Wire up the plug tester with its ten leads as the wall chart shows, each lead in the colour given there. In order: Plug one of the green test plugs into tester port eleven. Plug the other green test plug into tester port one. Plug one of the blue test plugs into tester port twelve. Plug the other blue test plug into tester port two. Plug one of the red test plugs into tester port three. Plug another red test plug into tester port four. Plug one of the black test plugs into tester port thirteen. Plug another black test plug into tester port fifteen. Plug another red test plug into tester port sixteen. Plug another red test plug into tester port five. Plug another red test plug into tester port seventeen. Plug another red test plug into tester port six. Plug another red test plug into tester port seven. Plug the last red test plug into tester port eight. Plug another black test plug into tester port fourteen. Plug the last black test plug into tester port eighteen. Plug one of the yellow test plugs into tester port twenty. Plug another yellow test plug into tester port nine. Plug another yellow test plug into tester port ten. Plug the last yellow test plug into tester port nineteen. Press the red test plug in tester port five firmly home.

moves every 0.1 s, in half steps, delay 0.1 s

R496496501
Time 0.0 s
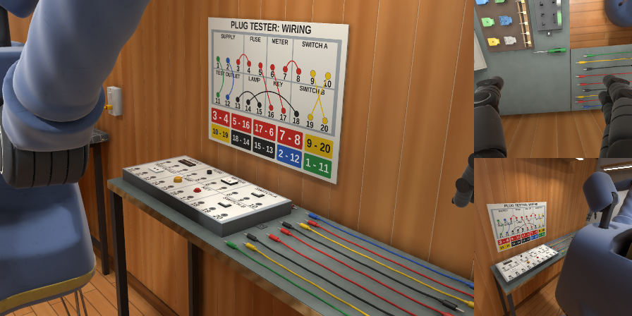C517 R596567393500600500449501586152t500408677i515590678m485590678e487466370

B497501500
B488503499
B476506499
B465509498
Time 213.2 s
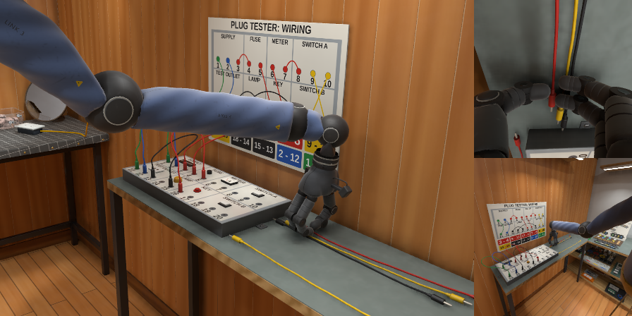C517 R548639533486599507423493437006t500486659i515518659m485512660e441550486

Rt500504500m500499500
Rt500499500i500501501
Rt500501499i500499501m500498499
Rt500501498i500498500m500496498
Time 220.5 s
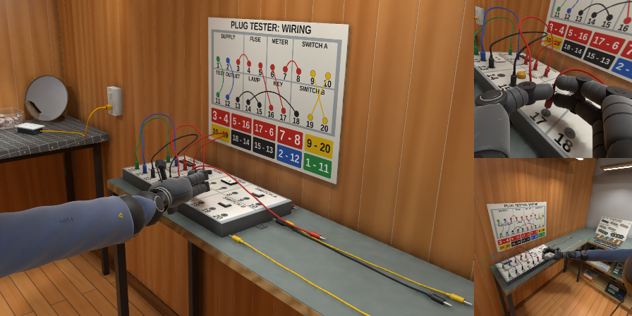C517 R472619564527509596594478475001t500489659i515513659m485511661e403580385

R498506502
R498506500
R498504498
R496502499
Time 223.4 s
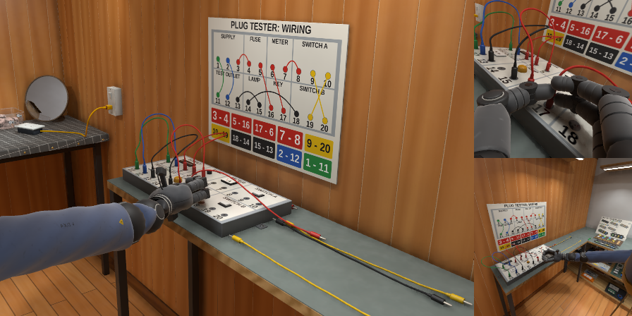C517 R472623564527509596594478475000t500491659i515506656m485512662e403581386

Rt500491501i500510504m500505498
Rt500491500i500510503
R496498501t500492500i500508502m500505499
Rt500497500i500505502m500502500
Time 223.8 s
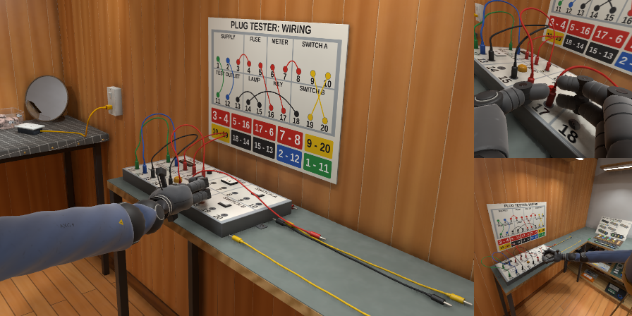C517 R472623564527509596594478475013t500481659i515517660m485517660e403581386

Rt500500499i500501501
Rt500501500i500499500
R498496498t500501500
R497494495
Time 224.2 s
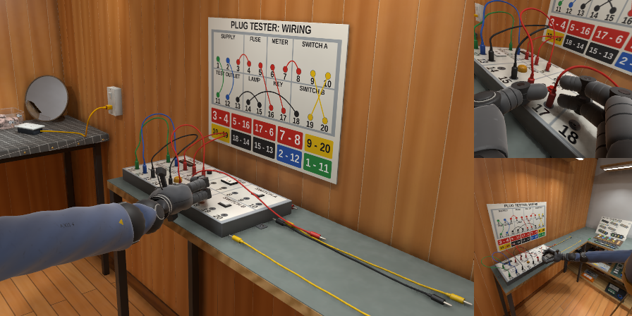C517 R472623564527509596594478475014t500481658i515518660m485518660e403581386

R494490489
R491486486i500499500
R492480479
R490472469
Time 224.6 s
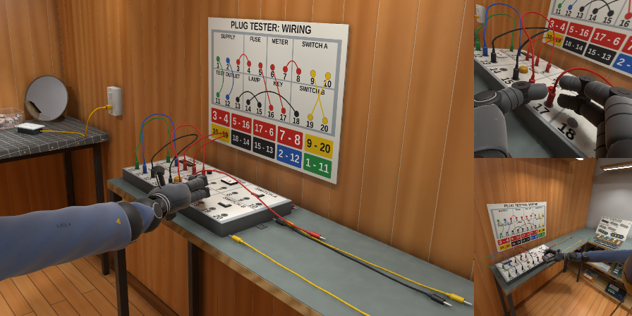C517 R471621561528509596594478475014t500481659i515517660m485518660e402580382

R487462454
R494454442498498500500
R524450438491486504500e558440431
R554450446485476505500e597424446
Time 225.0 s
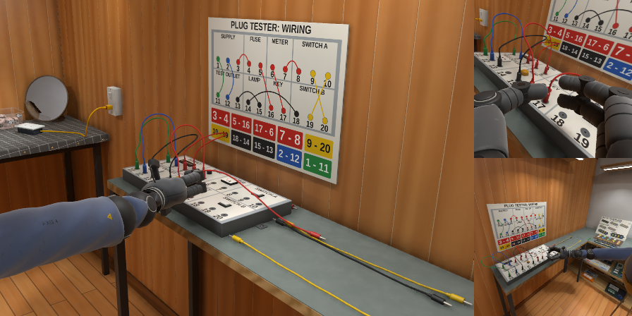C517 R473611548522514597596478481013t500481659i515517660m485517660e405573370

R574460461479470506500e611424472
R571470476475468505500
R572472481470466504500e618428517
R576472481466464503500e613438543
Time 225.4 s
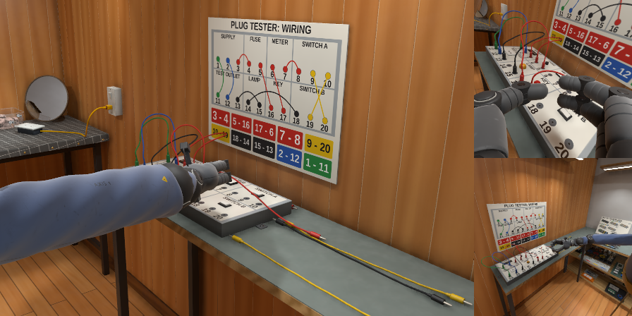C517 R488606542500532595598480506013t500481659i515517660m485517660e427558367

R574476481465466501500e602450559
R562480485467470498500e596448562
R555484489467474498500
R555486491466476495500
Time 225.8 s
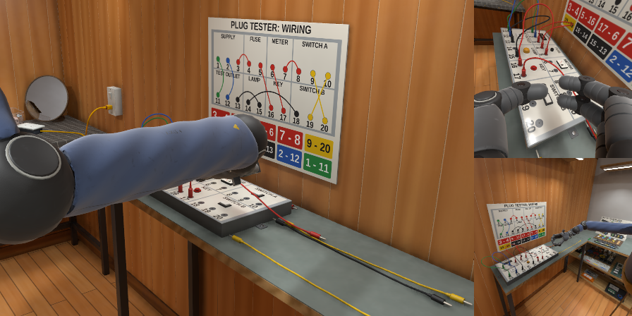C517 R499603539485549586595483527013t500481659i515517660m485517660e446548378

R555488491466476493500
R557490490464476491500
R559494488461478488500
R559496490458478484500
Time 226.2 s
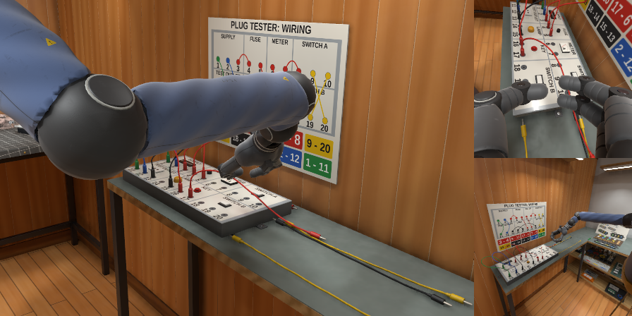C517 R513603535476572566587486547013t500481659i515517660m485517660e463534392

R561498490457478480500
R563500489454478477500
R563506487454480475500
R563508489456482472500e553420602
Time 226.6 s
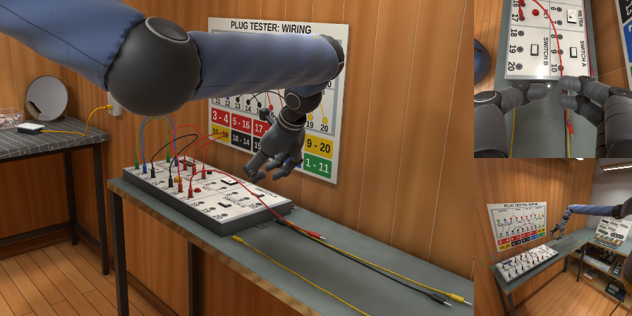C517 R525604532480589542578489561013t500481659i515517660m485517660e476519410

R561514490455482468500e548412594
R561514490456484466500e543408591
R562518485458486466500e533420591
R564520485460488465500e518446590
